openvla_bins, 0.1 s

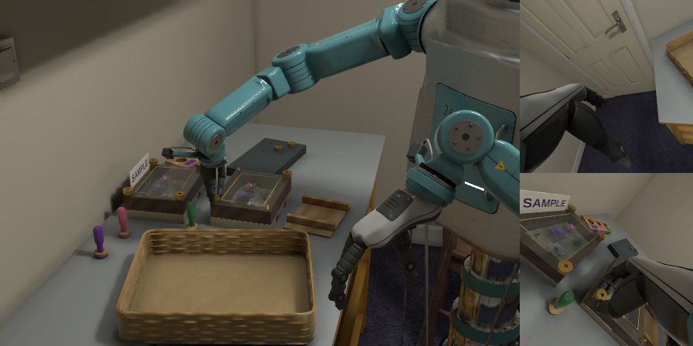R -109 50 1518, 1 91 42, 20 -41 89, 20, tips 15 30 124, 25 65 126, 7 65 125. L 153 148 849, 1 91 42, 90 -18 39, 96, tips 15 12 123, 21 -106 124, 4 -106 125. Base. Camera 1547, -1 -91 -42

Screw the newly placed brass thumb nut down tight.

129 128 128 128 89 110 65 128 127 129 129 129 129 128 129 129 128 128 128 128 128 128 255 128 128 128 128 128 128 128 128 128 128 128 128
